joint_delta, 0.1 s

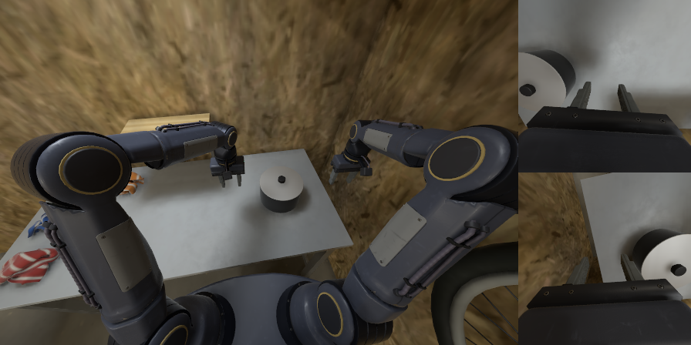R joints -2 19 -20 93 -14 64 -11, 449 -361 211, 0 0 -100, 0 100 0, 59. L joints -27 34 -3 90 -18 66 34, 468 61 215, 0 0 -100, -1 100 0, 50. Torso joints 522. Base. Head -5 48. Camera 51 -8 734, 66 -6 -75, -9 -100 0

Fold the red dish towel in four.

R500500500500500500501500 L539454490543494489455500 B500500500
